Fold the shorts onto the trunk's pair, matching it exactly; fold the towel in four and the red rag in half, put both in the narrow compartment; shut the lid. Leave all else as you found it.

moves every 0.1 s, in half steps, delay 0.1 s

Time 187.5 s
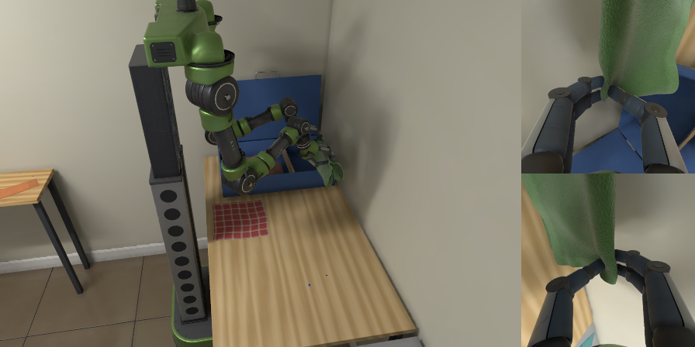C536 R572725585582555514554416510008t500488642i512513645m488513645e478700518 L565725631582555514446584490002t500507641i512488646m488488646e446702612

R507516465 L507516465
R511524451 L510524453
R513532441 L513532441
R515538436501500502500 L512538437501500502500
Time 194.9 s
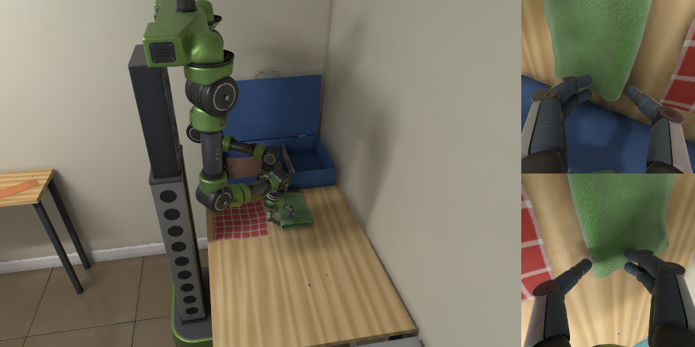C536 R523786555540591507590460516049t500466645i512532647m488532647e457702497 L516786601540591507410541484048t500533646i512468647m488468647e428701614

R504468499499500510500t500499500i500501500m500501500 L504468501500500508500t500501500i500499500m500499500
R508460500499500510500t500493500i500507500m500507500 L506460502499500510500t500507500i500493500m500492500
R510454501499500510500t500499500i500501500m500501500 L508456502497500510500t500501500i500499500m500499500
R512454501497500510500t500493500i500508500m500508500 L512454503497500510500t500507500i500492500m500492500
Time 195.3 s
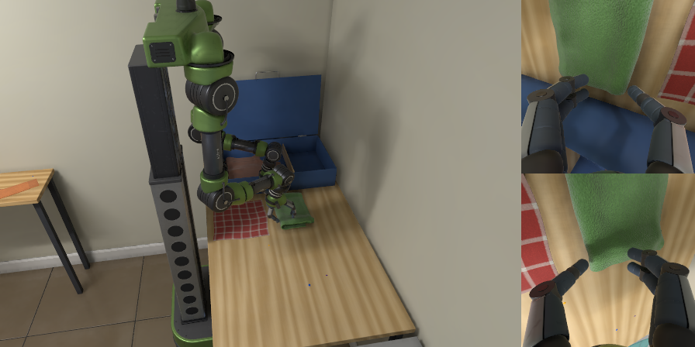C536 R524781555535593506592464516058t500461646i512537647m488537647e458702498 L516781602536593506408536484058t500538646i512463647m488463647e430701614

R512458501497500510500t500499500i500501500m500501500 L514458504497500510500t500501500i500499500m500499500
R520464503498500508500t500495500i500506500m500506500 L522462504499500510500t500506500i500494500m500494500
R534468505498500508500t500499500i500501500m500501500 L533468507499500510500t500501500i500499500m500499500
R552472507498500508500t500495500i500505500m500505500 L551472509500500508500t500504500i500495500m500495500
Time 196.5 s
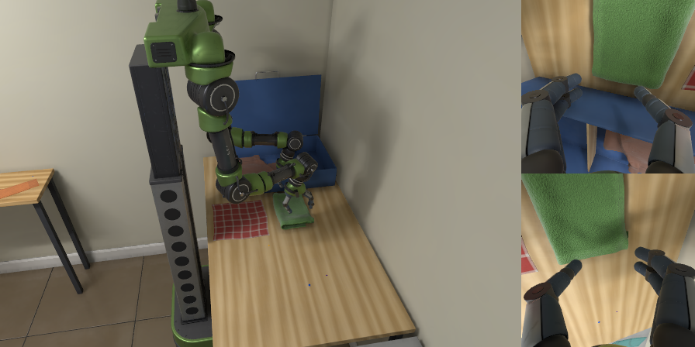C536 R540770558525597504595475517076t500453646i512545647m488546647e473701509 L533770605525597504405525483075t500547646i512455647m488454647e450702611

hold
hold
hold
hold
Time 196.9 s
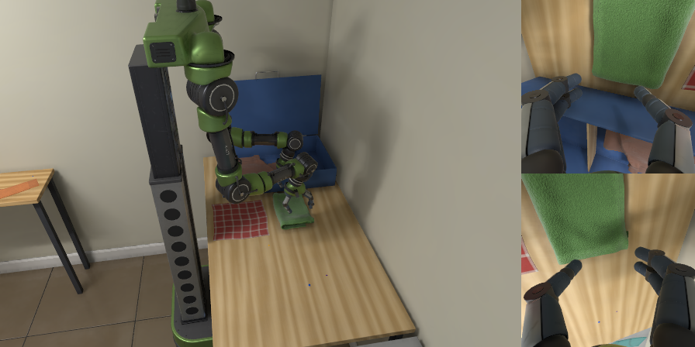C536 R540770558525597504595475517076t500453646i512545647m488546647e473701509 L533770605525597504405526483075t500547646i512455647m488454647e450702611

L498500499
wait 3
R508500500501500498500
R522500504502500494500
R542500507503500490500
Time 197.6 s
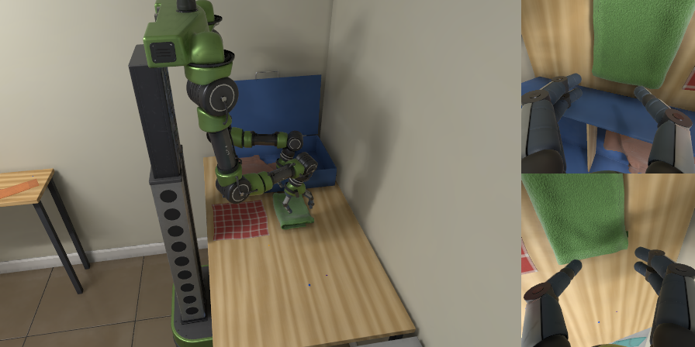C536 R541770558525597504595474517076t500453646i512545647m488546647e473701509 L533770605525597504405526483075t500547646i512455647m488454647e450702611

R560502510503502488500
R576502512502502486500
R586504512502500486500
R588504513501500488500
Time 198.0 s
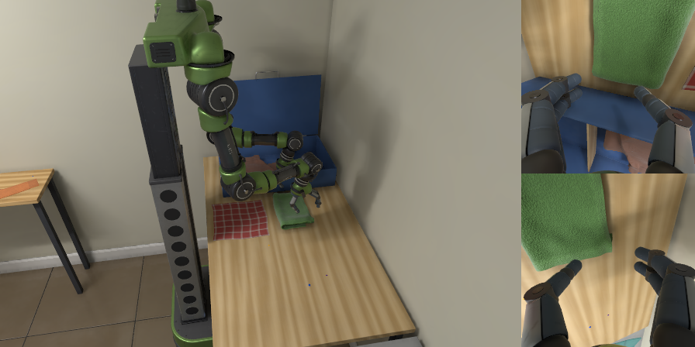C536 R551770560531595505594468516076t500453646i512545647m488546647e477701512 L533770605525597504405526483075t500547646i512455647m488454647e450702611

R588506513503500490500
R583510514
R582516511501500496500
R582526511
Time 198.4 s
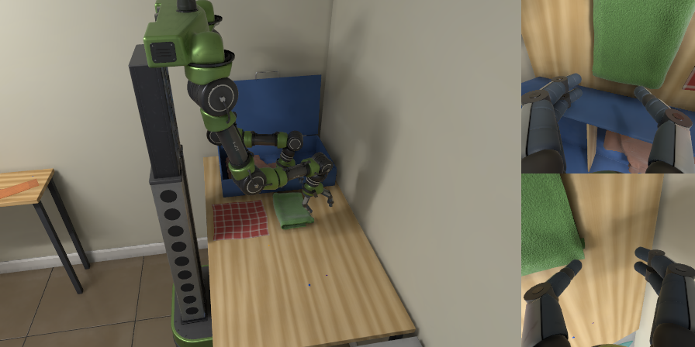C536 R565772562536593506592464515076t500453646i512545647m488546647e487698517 L533770605525597504405526483075t500547646i512455647m488454647e450702611

R584536512500500500500
R582542511
R576542510499500502500
R560534508
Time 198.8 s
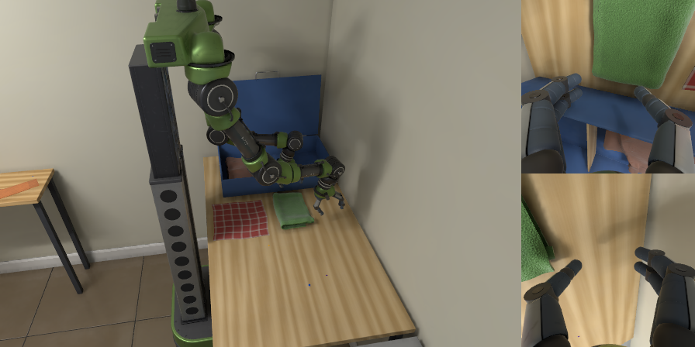C536 R578778564536593506592464516076t500453646i512545647m488546647e501692523 L533770605525597504405526483075t500547646i512455647m488454647e450702611

R543524503
R521514499
R508506500 L499498498
hold
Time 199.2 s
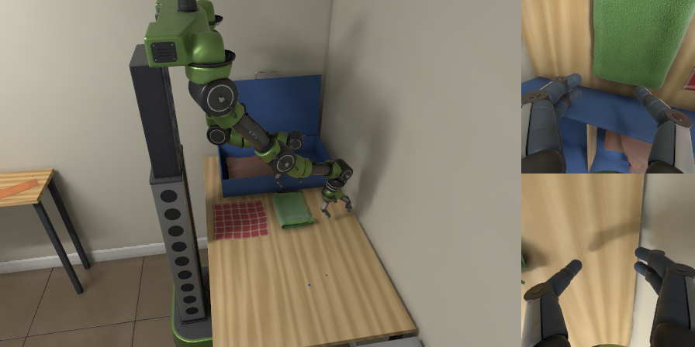C536 R585782565535593506592465516076t500453646i512545647m488546647e513683529 L533770605525597504405526483075t500547646i512455647m488454647e450702611

R498498499
hold
hold
R493496496500496500500i500501500 L498504499
R487496494499492502500t500499500m500501500 L496508499499500502500
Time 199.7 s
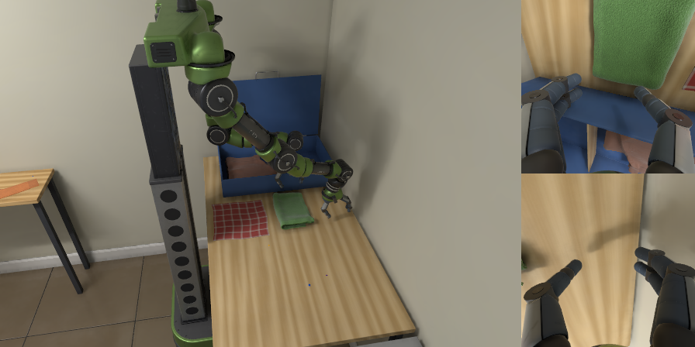C536 R585782565535593506592464516076t500453646i512545647m488546647e514682529 L533770604525597504405526483075t500547646i512455647m488454647e450702611

R478492490499484502500 L497516497
R471490486499476504500i500501500 L497524495497500505500
R461488482498468506500 L497532495497500505500
R456488478497462505500t500499500i500501500m500501500 L495536495496500507500
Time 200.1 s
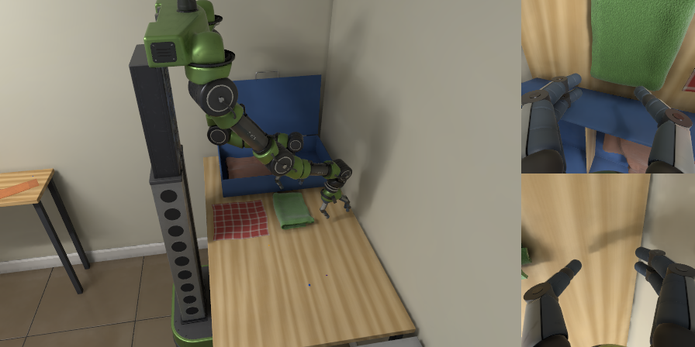C536 R583782564534594508591465522077t500452646i512546647m488546647e511685527 L533772604524597504404524483075t500547646i512455647m488454647e451702611

R452488479496458507500i500501500 L495538495496500509500
R448490478496456507500t500499500i500502500m500502500 L495538495496500509500
R451490483496458507500i500501500 L497536495496500509500
R452494485496458507500 L495532495496500509500
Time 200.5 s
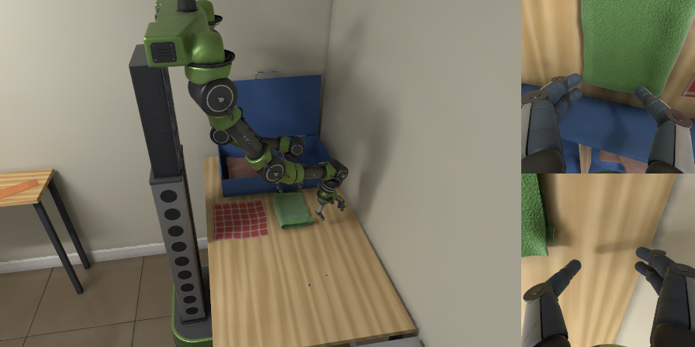C536 R575780560527595514584470545079t500451646i512547647m488547647e502691523 L532779603519598501403519483075t500547646i512455647m488454647e455702611

R457496489496460509500 L497526495496500509500
R457500491493460511500 L497520495496500509500
R461502492491460510500 L497518497496500509500
R460504494487458511500 L497516497497500510500
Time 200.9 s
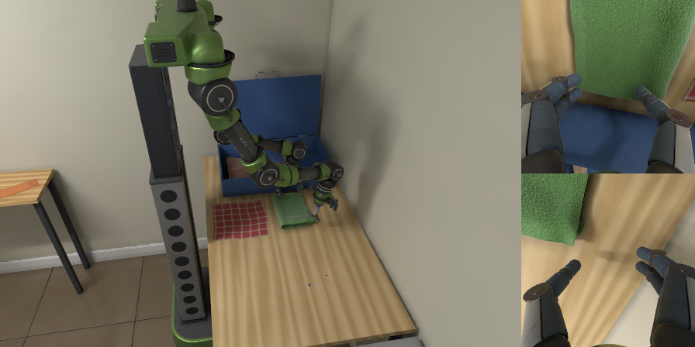C536 R569779559520597517575474561079t500451646i512548647m488548647e499693522 L532783603515599499403514482075t500547646i512455647m488454647e458701611

R460508494485456510500 L497516497497502510500
R462510496484456512500 L497514495497502510500
R464512495485460510500 L499512496497502510500
R468512498485462510500 L499512496497500510500
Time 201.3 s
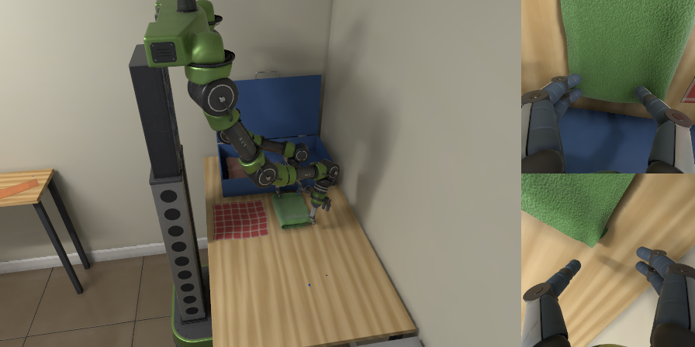C536 R562781558511599513560483578079t500451646i512548647m488548647e497693523 L532786602509600497402509483075t500547646i512455647m488454647e462701610

R472514497485468509500 L499510498497500510500
R478514498487474509500 L499510498
R484516500488480505500 L498508499498500506500
R489518501491484504500 L498508499499500504500
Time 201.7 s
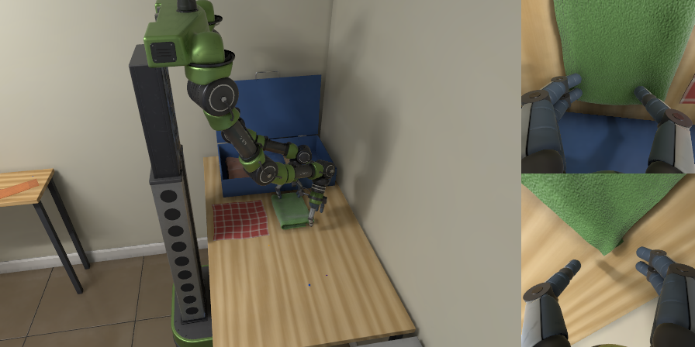C536 R558783557503600506544493589079t500451646i512548647m488548647e497693525 L532788602504600496402503483075t500547646i512455647m488454647e466700610

R491522502493486504500 L498506499499500504500
R493524502493490502500 L498504499499500504500
R494522500495492503500 L498504499
R496516501496494501500 L498504499
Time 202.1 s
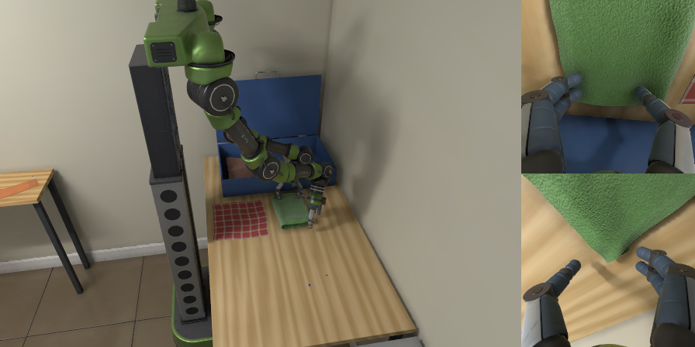C536 R556787557500600502537498593079t500451646i512548647m488548647e500691529 L532789602502600495401501483075t500547646i512455647m488454647e468699610

R496510499 Li500499500
hold
hold
Lm500499499
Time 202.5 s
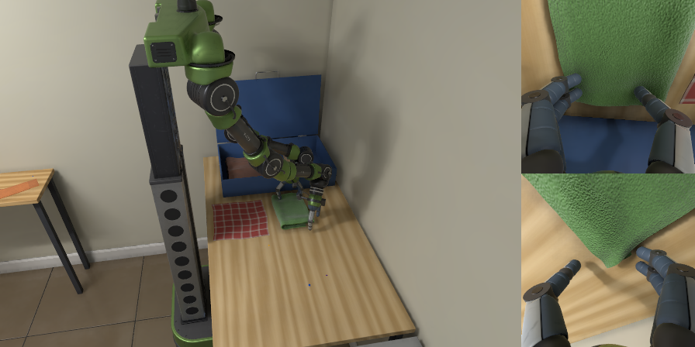C536 R556789558500600500535500594079t500451646i512548647m488548647e502689531 L532789602501600495401500483075t500547646i512455647m488455647e469699610

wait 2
R499502498 L498502499t500501500
R499506496 L498504499i500499499m500499500
R498508493
R498508491 L498506499i500498500
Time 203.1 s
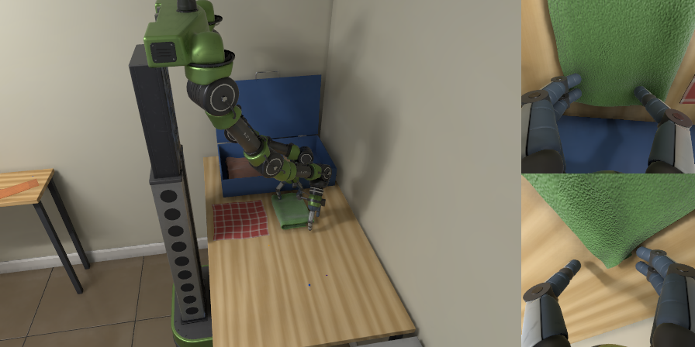C536 R556789558500600500535500594079t500451646i512548647m488548647e502689531 L532790602501600495401500483075t500547646i512454647m488454646e469699610

R499506489 Li500498500
R498504485
R499502479 Lt500502500m500499501
R498500475
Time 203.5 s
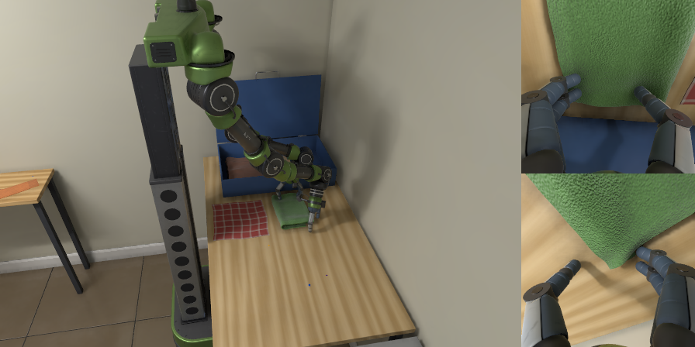C536 R556791556500600500535500594079t500451646i512548647m488548647e502689531 L532790602501600495401500483076t500547645i512454646m488454646e470699610

R501500473
R501498473
R502498469 Li500499501
R502498468
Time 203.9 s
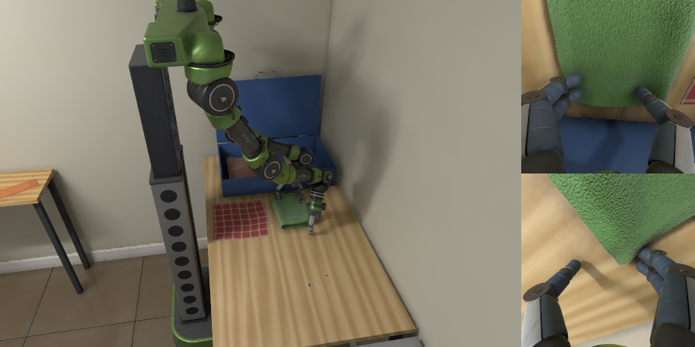C536 R556791552500600500535500594079t500451646i512548647m488548647e501690528 L532790602501600495401500483076t500547645i512454646m488454647e470699610

R503498466 Lm500498500
R503498464
R504500462
R504500462 Li500499500
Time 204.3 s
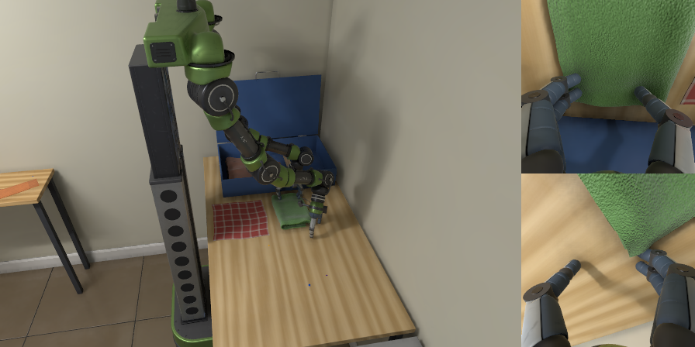C536 R557791547500600500535500594079t500451646i512548647m488548647e499692525 L532790602501600495401500483076t500547645i512454647m488454647e470699610

R505500466
R504498468
R502498476
R503498482
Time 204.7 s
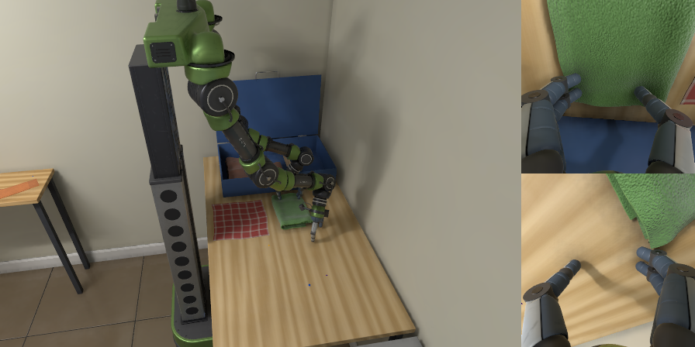C536 R558791541500600500535500594079t500451646i512548647m488548647e498694522 L532790602501600495401500483076t500547645i512454647m488454647e470699610

Lt500502500
hold
hold
hold
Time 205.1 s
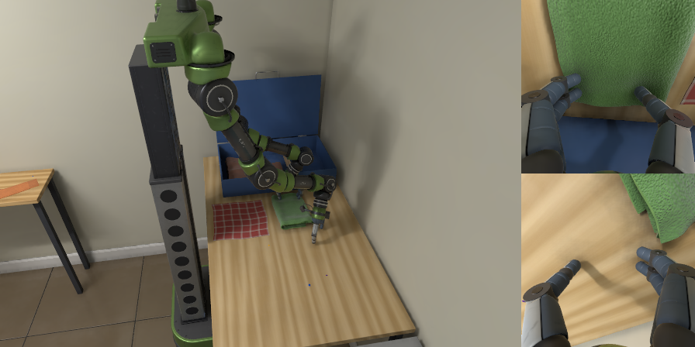C536 R558791539500600500535500594079t500451646i512548647m488548647e497694521 L532790602501600495401500483076t500547645i512454647m488454647e470699610

R496494499500504500500
R494486500502508499500t500501500
R493478502505516497500t500501500m500499500 Lm500497499
R491472504505522497500t500501500m500501500
R488470505507528498500t500504500i500497500m500498500 Li500499499
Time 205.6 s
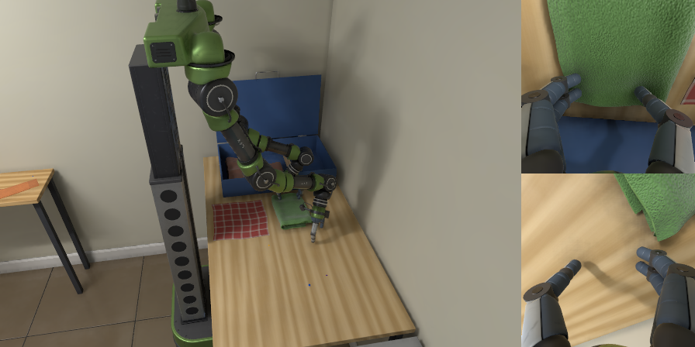C536 R558789539501600501539499592079t500452646i512548647m488548647e496695520 L532790602501600495401500483076t500547645i512454647m488454646e470699610

R486472507507532498500t500501500i500500499m500501500 Lm500498500
R483478510507536498500t500504500i500497500m500498500
R479482515505538497500t500499500i500499500 Li500499500
R471486523505542497500 Lm500500501
